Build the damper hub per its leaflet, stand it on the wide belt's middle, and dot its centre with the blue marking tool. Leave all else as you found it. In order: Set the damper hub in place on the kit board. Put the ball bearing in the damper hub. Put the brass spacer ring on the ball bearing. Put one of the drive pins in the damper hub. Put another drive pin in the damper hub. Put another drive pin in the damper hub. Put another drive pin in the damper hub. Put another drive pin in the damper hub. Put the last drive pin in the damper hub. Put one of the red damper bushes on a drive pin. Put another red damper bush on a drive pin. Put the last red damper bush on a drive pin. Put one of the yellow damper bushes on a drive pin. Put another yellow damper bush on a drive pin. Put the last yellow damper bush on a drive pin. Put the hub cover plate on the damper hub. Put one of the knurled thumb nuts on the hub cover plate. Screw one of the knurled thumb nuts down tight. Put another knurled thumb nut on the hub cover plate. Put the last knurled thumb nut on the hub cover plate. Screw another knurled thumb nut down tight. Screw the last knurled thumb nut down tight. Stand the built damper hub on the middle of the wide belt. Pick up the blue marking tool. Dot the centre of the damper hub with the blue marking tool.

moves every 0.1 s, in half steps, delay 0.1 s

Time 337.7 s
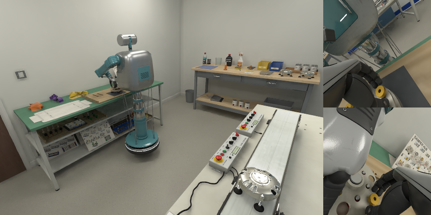C524 R352656813500600500452500588032t515523624i524570625m506571625e430630811 L333656792499600500410500543033t515477624i523429625m507428625e317595739

R500500500500392500500e562472596 L500500500500392500500
R501500498499386502500 L500498500501388498500e472526395
R502498501497386501500 L500500500501386498500
R502498501497386501500 L500500500501386498500
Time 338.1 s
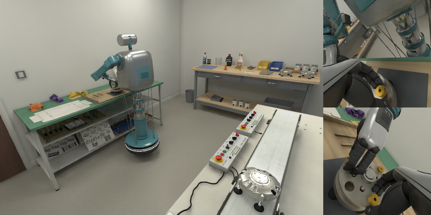C524 R352656813500600501404500528032t515523624i524570625m506571625e441624828 L333656792499600499406499467033t515477624i523429625m507430625e312601721

R502498501497388501500 L500500500503388499500
R501498503497392501500 L502498501503392499500e519534426
R499498502497394501500 L502498501503392499500e539550444
R499500502498392499500 L502500501502392501500
